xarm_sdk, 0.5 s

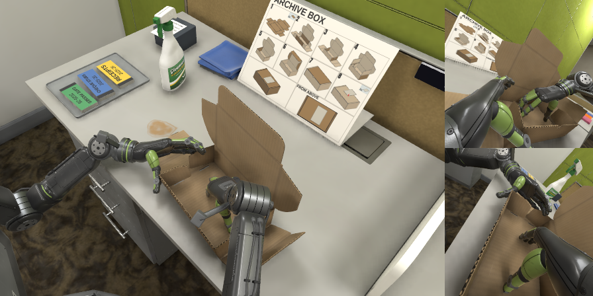R 528 -22 14, 1 1 -100, 15 99 2, 96, tips 14 -10 123, 21 104 125, 4 105 124, -12 107 122, -28 105 102. L 490 97 67, 18 -94 -28, -95 -9 -30, 96, tips 15 28 112, 21 -123 112, 5 -125 112, -7 -124 111, -28 -117 92. Base. Camera 273 -398 781, 37 54 -76, 83 -56 1
right.set_servo_cartesian([527.6, -22.4, 14.4, 179.1, 0.7, 171.2])
right.set_gripper_position(850)
right.move_thumb(13.9, -10.4, 123.5)
right.move_index(20.9, 104.2, 124.7)
right.move_middle(4.1, 105.4, 123.5)
right.move_ring(-12.4, 107.0, 121.7)
right.move_little(-28.3, 104.7, 101.9)
left.set_servo_cartesian([490.1, 97.3, 66.9, -132.8, -65.9, -129.3])
left.set_gripper_position(850)
left.move_thumb(14.6, 28.3, 112.5)
left.move_index(21.0, -123.1, 111.8)
left.move_middle(5.3, -124.8, 112.2)
left.move_ring(-6.5, -123.8, 110.8)
left.move_little(-28.5, -117.4, 92.1)
base.move(0.0, 0.0, 0.0)

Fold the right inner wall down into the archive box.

right.set_servo_cartesian([526.1, -24.8, 0.3, 181.3, -0.2, 171.3])
right.move_thumb(14.7, -11.5, 123.5)
right.move_index(21.0, 104.8, 124.5)
right.move_middle(3.6, 104.8, 125.8)
left.set_servo_cartesian([494.4, 91.9, 61.0, -136.0, -67.5, -122.5])
left.move_thumb(14.9, 27.1, 113.2)
left.move_index(21.1, -122.8, 111.9)
left.move_middle(4.2, -124.2, 112.4)
left.move_ring(-12.6, -120.9, 113.0)
left.move_little(-28.8, -118.1, 91.3)
base.move(0.0, 0.1, 0.0)
